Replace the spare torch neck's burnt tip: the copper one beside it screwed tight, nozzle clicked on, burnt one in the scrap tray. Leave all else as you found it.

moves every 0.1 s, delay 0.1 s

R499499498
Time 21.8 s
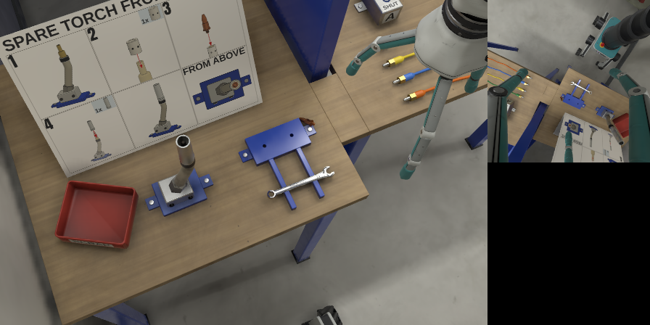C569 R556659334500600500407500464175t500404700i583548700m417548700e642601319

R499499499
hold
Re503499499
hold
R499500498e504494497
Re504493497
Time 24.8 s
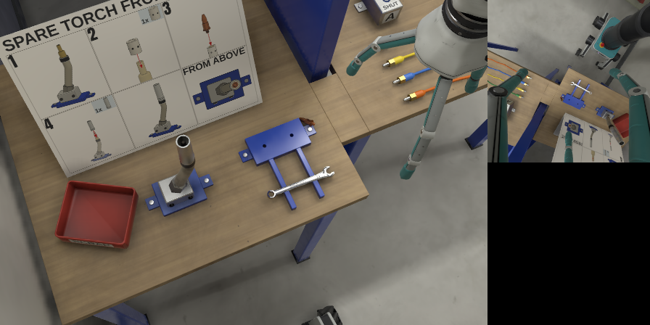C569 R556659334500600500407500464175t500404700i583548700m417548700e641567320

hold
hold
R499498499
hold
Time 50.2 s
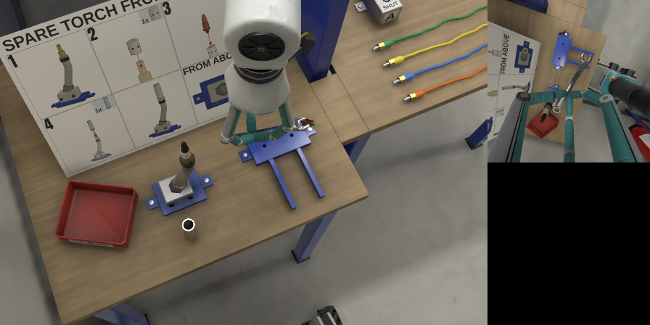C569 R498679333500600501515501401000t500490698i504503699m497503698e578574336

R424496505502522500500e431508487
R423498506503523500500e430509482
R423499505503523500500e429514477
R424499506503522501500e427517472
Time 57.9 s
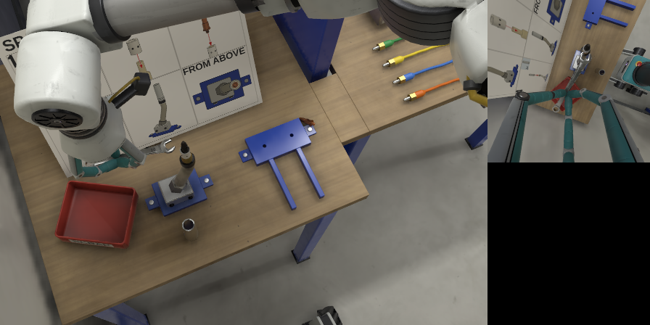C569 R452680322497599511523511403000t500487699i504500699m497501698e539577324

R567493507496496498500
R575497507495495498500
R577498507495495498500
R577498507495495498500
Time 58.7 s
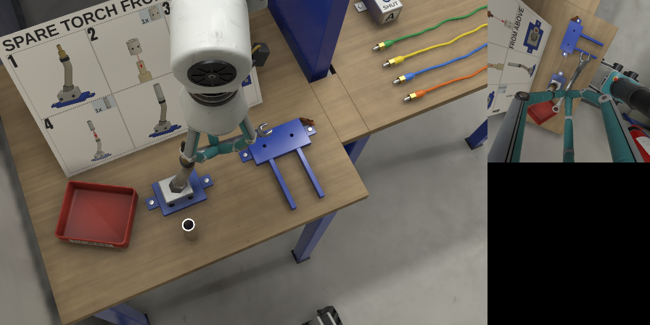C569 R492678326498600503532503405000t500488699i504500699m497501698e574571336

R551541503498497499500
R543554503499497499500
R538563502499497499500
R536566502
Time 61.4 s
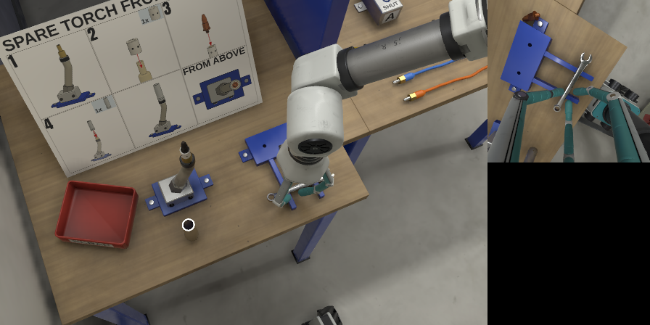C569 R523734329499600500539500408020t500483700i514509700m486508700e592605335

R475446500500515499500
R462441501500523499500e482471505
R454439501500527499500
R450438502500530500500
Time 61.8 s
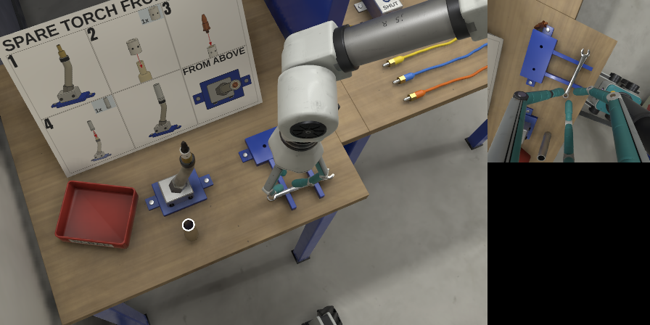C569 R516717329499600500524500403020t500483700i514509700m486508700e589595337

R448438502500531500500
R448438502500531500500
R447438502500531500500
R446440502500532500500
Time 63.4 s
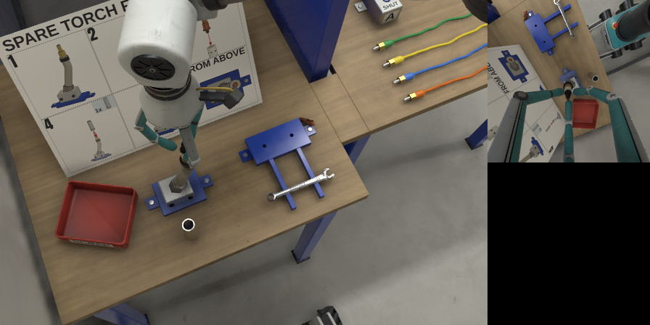C569 R475690332500600500446500416021t500483700i514509700m486508700e559586333

hold
R501499499
R501499500t500504500i497498500m503498500
Rt500506500i496497500m505497500
Rt500506500i496497500
Rt500506500i495497500m505497500
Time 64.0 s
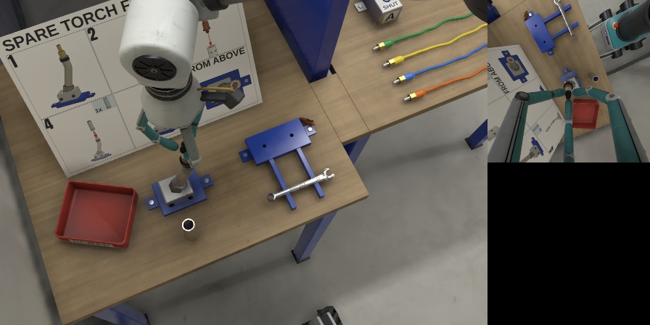C569 R475690332500600500446500416012t500488700i511506700m489506700e559586333

Rt500506500i495498500m505497500
Rt500501500i495498500m501499500
Rt500505498i496498498m505497498
Rt500509496i491494495m510494495
Rt500512495i488493494m514492493
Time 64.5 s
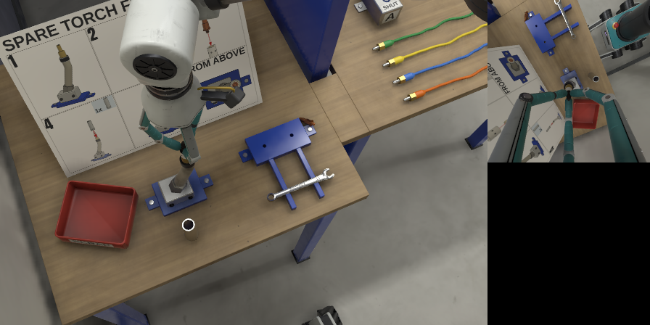C569 R475690332500600500446500416006t500491700i508505700m492505700e559586333

Rt500511496m513492494
R500499498500496500500i488493495
R500499498500477500500
R500499498500455500500i488492495m513492494
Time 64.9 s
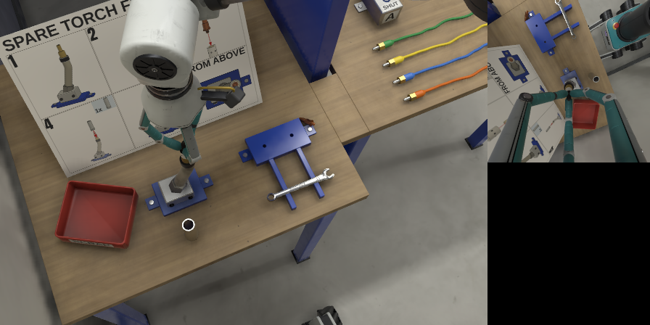C569 R475691332500600500450500413005t500492700i508505699m492504700e559587333

R500499498500437500500
R499499498500427500500t500511496m515492494
R499498498500423500500t500512496i487491495
R500498498500422500500
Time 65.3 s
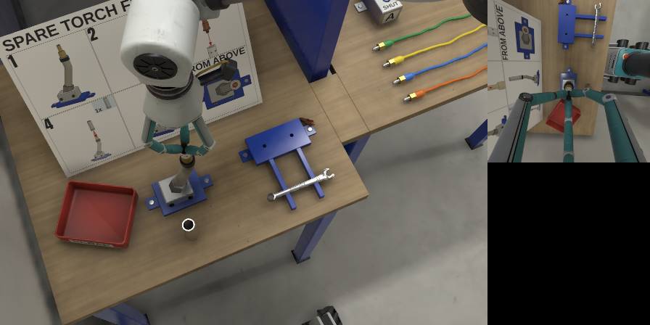C569 R475691332500600500506500400005t500491700i508505699m492504700e560588333

R500499498501421500500i487491494
R500499498501421500500
R500499498501421500500
R500499499500421500500e500502500
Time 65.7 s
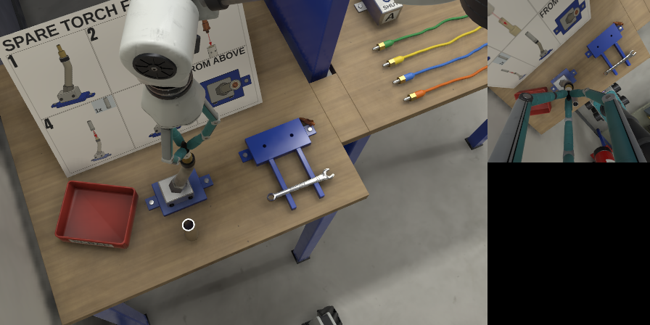C569 R475690332500600500583500445005t500491700i508504699m492504700e560589333

R500499499500422500500
R500499499500422500500
R500499499500422500500
R500499499500421500500
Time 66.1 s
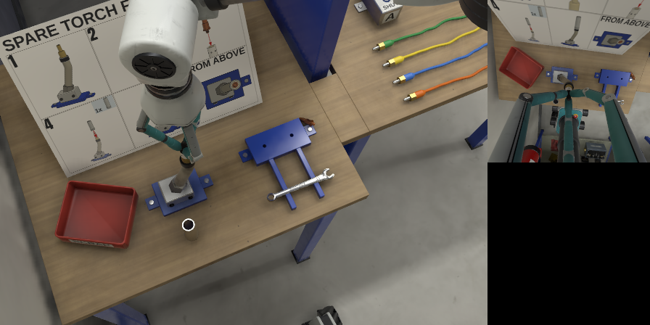C569 R475690332500600500597500522005t500491700i508504699m492504700e560590333

R500499499500421500500
R500499498500421500500
R500499498500421500500
R500499499500421500500
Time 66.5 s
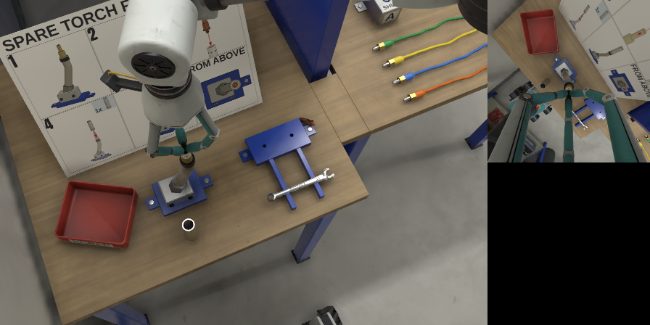C569 R475690332500600500550500587005t500491700i508505699m492504700e560591333

R500499499500421500500e500500500
R500499499500421500500
R500499499500421500500
R500499499500421500500
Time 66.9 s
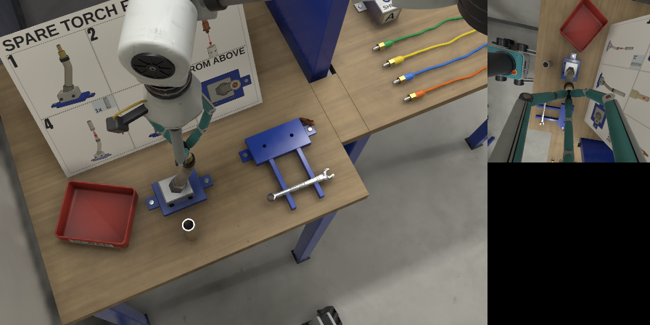C569 R475690332500600500481500598005t500491700i508505699m492504700e560591333

R500499499500421500500
R500499499500425500500
R499499499500444500500
hold
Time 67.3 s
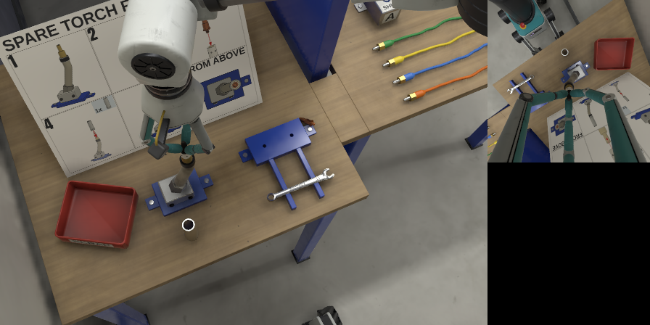C569 R475690332500600500412500548005t500492700i508505699m492505700e560591333

R499499499500485500500
hold
hold
hold
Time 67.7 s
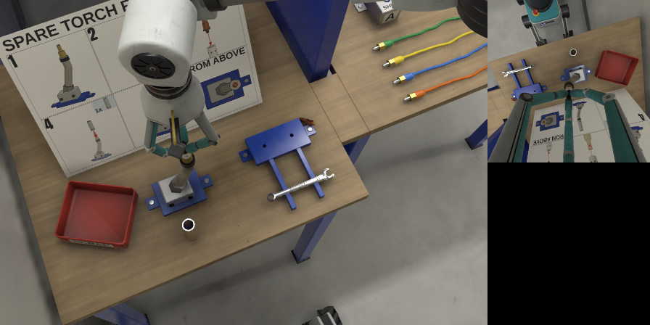C569 R475690332500600500407500536005t500492700i508505699m492504700e560592333

hold
Rt500509497i490493496m511494496
Rt500503499i497497499m504498499
Rt500499500i501500500m499500500
Rt500499500i501501500m499501500
R500499498t500498500i501501500m498501500
Rt500498500i502501500m498501500
Rt500495500i504502500m496502500
hold
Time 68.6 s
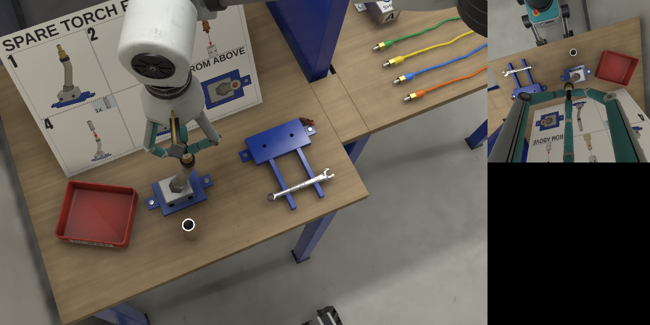C569 R475690332500600500407500536013t500487700i511506700m489506700e560592333

hold
hold
R499499499501504500500
R499499499501522500500
R499499499500544500500
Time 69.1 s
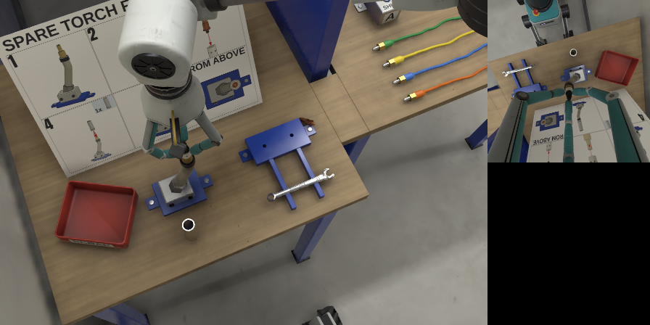C569 R475690332500600500407500538018t500484700i514508700m487507700e560591333

R499499499500562500500e499499500
R500499499500572500500
R500499499500576500500
R500499498500577500500
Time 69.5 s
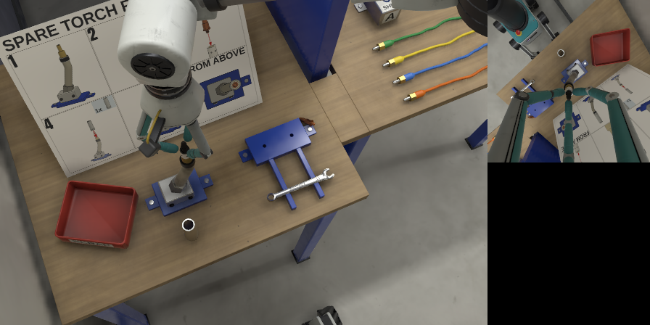C569 R475690332500600500437500578018t500484700i514508700m487507700e560591333

R499499498500577500500
R499499499500577500500
R499499499500578500500e500497500
R499499499500578500500
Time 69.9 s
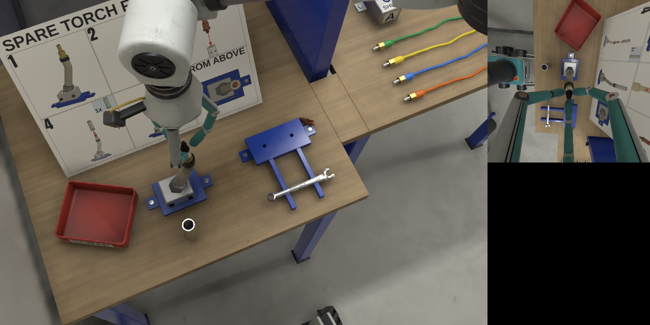C569 R475690332500600499522500598018t500484700i514508700m487507700e560591333

R500499499500578500500
R500499498500577500500
R500499498500577500500
R500499498500577499500
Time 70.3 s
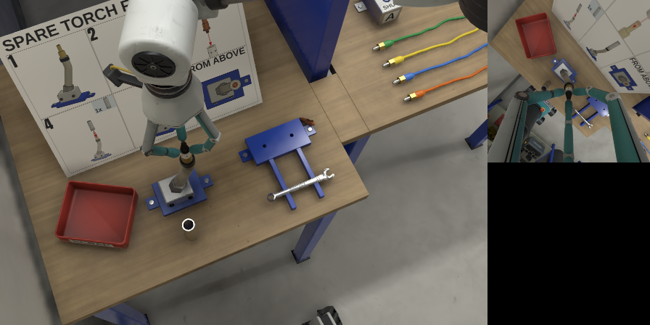C569 R475690332500600499586501551018t500484700i514508700m487507700e560590333

R500499499500578499500
R500499499500578499500
R500499499500578500500
R499499499500577500500e500497500
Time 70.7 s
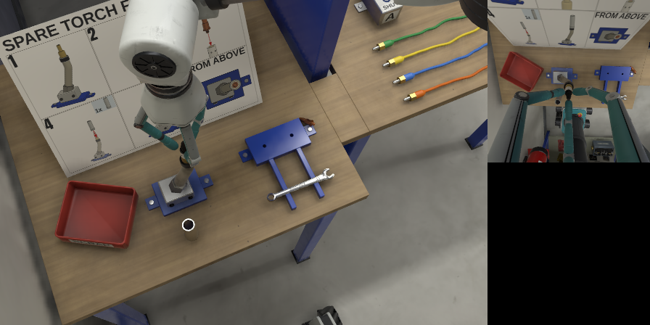C569 R475690332500600499596500474018t500484700i514508700m487507700e560589333

R499499498500577500500
R499499498500577500500
R499499498500578500500
R500499499500578499500
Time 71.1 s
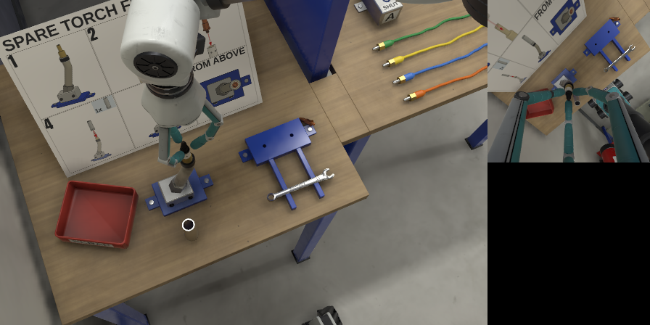C569 R475690332499600500548500412018t500484700i514508700m487507700e560588333

R500499499500578499500
R500499499500577499500
R499499499500577500500
R499499499500574500500e496494499
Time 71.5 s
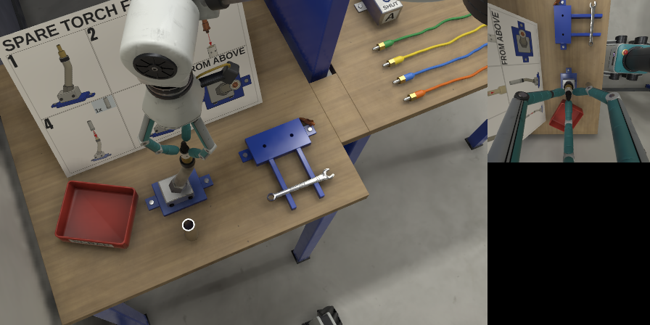C569 R475690332500600500470500405018t500484700i514508700m487507700e559587333

R499499498500555500500
R499499498500533500500
hold
R500499499
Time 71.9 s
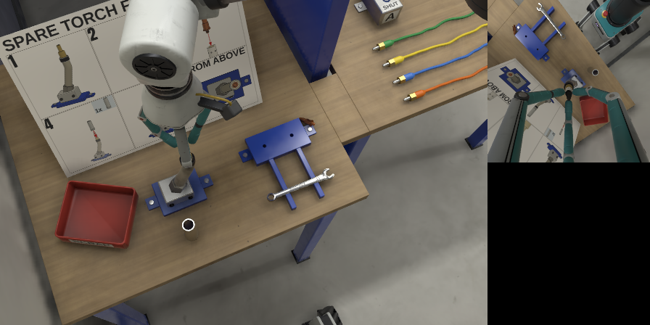C569 R475690332500600500424500435018t500484700i514508700m487507700e559586333

hold
Rt500504500i497498500m504498500
Rt500506500i495497500m506497500
Rt500506500i495497500
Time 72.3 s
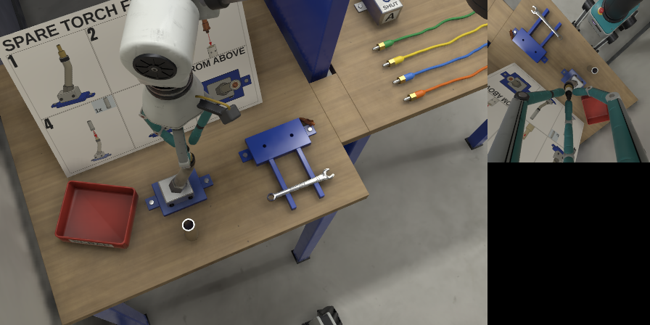C569 R475690332500600500422500437017t500485700i513507700m487507700e559586333

Rt500506499i495497499m506497499
Rt500503499i494497499m501499499
Rt500505498i494497497m506496497
Rt500509497i489494496m512493495
Ri490494495
R499499498500497500500t500508497
R499498498500478500500
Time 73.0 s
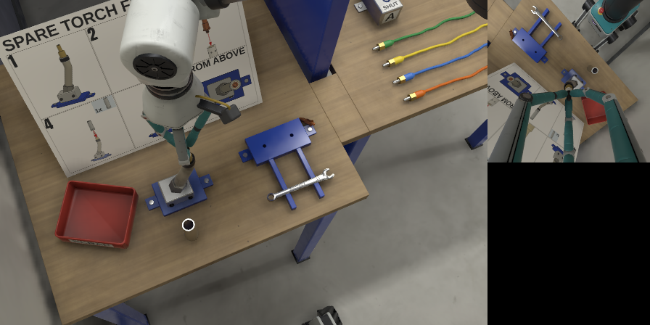C569 R475690332500600500422500437006t500491700i508505700m492505700e559586333

R499498498501456500500
R499498498501438500500
R500498498501428500500
R500499499500425500500
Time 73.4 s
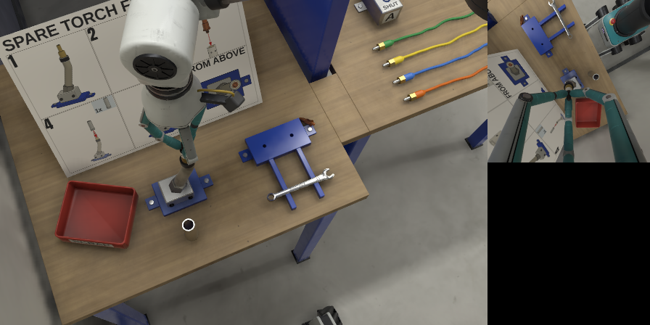C569 R475690332499600500455500411006t500491700i508505699m492504700e559586333

R500498499500423500500t500509497i489493496m513494495
R500498499500423500500t500511496i488493495m515493494
R500498498500423500500i487492494m516493493
R500498498501423500500t500512496
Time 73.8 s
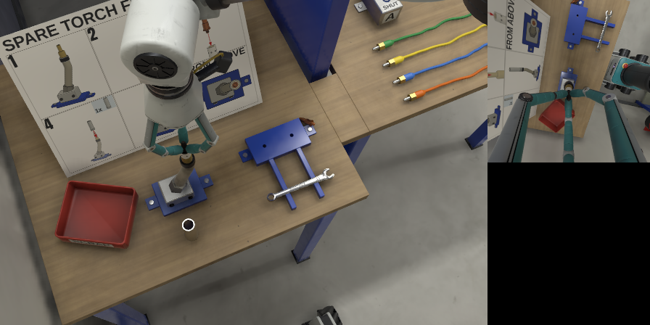C569 R475690332499600500532500405005t500491699i508505699m492504700e560588333

R500498498501423500500
R500498498501422500500
R500498498500422500500
R500498499500422500500
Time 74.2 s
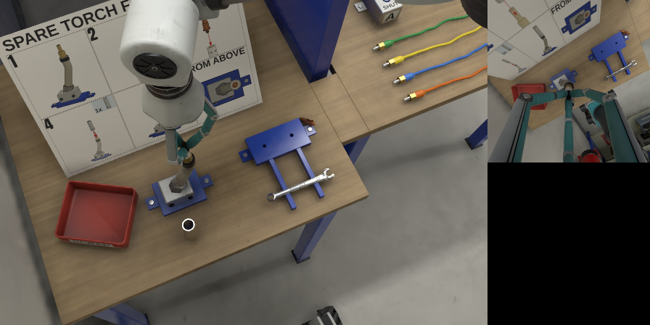C569 R475690332500600500590500457005t500491699i508504699m492504699e560589333

R500498499500423500500
R500498499500423500500e500501500
R500498499500423500500
R500498499500422500500
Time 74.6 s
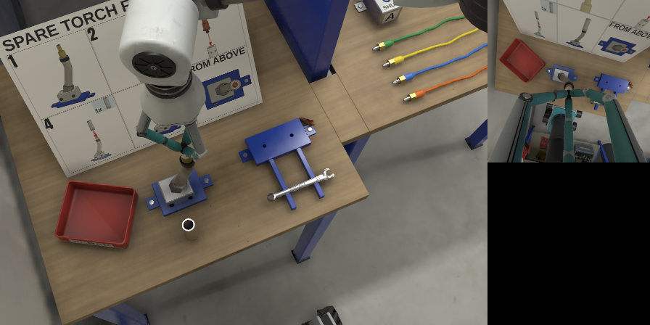C569 R475690332500600499593500536005t500491699i508504699m492504699e560590333

R500498499500422500500
R500498499500422500500
R500498499500423500500
R500498499500423500500
